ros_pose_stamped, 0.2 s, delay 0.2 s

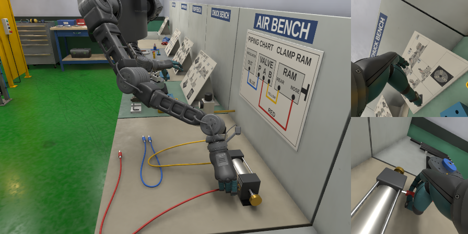R 661 -477 882, 17 8 -98, 41 -91 0, 2, tips 17 34 106, 19 57 108, 7 45 63, -10 43 56. L 171 260 1023, 25 66 -71, -75 -34 -57, 96, tips 15 12 123, 21 -106 124, 4 -106 125, -13 -107 122. Base. Camera 709 -1112 1445, -32 84 -44, 93 36 1
right_pose: {position: {x: 0.6610, y: -0.4765, z: 0.8815}, orientation: {x: -0.973, y: -0.208, z: -0.094, w: 0.021}}
right_gripper: {position: 0.0017}
right_thumb: {thumb_x: 0.0166, thumb_y: 0.0343, thumb_z: 0.1061}
right_index: {index_x: 0.0189, index_y: 0.0566, index_z: 0.1078}
right_middle: {middle_x: 0.0066, middle_y: 0.0453, middle_z: 0.0630}
right_ring: {ring_x: -0.0099, ring_y: 0.0431, ring_z: 0.0561}
left_pose: {position: {x: 0.1706, y: 0.2600, z: 1.0228}, orientation: {x: -0.816, y: 0.437, z: 0.049, w: 0.375}}
left_gripper: {position: 0.0960}
left_thumb: {thumb_x: 0.0150, thumb_y: 0.0120, thumb_z: 0.1231}
left_index: {index_x: 0.0211, index_y: -0.1056, index_z: 0.1242}
left_middle: {middle_x: 0.0039, middle_y: -0.1062, middle_z: 0.1253}
left_ring: {ring_x: -0.0126, ring_y: -0.1069, ring_z: 0.1215}
base: {forward: 0.0000, left: 0.0000, turn_left: 0.000}

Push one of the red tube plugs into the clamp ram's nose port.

right_pose: {position: {x: 0.6577, y: -0.4792, z: 0.8820}, orientation: {x: -0.973, y: -0.212, z: -0.092, w: 0.021}}
right_gripper: {position: 0.0000}
right_thumb: {thumb_x: 0.0219, thumb_y: 0.0554, thumb_z: 0.0930}
right_index: {index_x: 0.0237, index_y: 0.0334, index_z: 0.0898}
right_middle: {middle_x: 0.0066, middle_y: 0.0454, middle_z: 0.0630}
right_ring: {ring_x: -0.0099, ring_y: 0.0432, ring_z: 0.0561}
left_pose: {position: {x: 0.1706, y: 0.2597, z: 1.0228}, orientation: {x: -0.816, y: 0.437, z: 0.049, w: 0.375}}
